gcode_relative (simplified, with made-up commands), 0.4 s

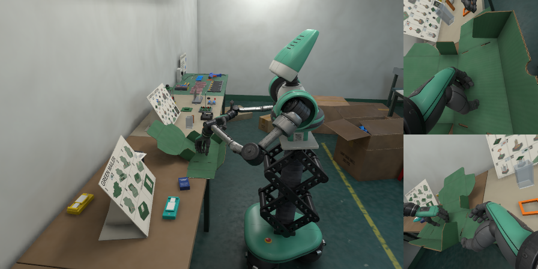R 446 -221 83, 1 92 -38, 100 -3 -5, 55, tips 15 12 124, 21 82 125, 4 82 125, -12 83 122, -28 84 109. L 508 33 23, -1 20 -98, -49 85 18, 36, tips 15 -21 124, 21 -72 125, 4 -73 125, -12 -73 121, -27 -75 109. Base. Camera 320 1517 824, 13 -90 -41, -99 -14 0

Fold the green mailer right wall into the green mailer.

T1 G91 G1 X93.8 Y0.2 Z18.4 A4.9 B25.6 C-13.5 S55.6
T2 G91 G1 X0.0 Y0.0 Z0.0 A0.0 B0.0 C0.0 S48.7
T2 M100 (index) 0.6 -0.3 -0.9
